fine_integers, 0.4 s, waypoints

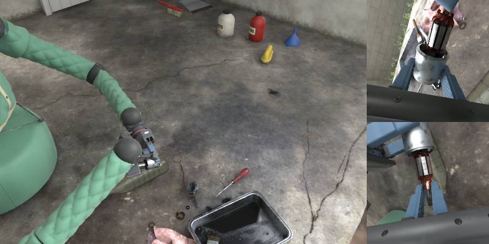R 653 -158 200, -13 44 -89, 32 -83 -46, 14. L 735 -109 169, 46 -76 -46, -42 26 -87, 45. Camera 865 -909 1093, -1 75 -67, 100 -1 -2
65345,-15756,19962,-26225,-4714,698,1401,73521,-10914,16924,-9622,23598,-15397,4534

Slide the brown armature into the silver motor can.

65823,-15451,19829,-26196,-4752,601,0,73569,-10934,16955,-9619,23594,-15404,3524
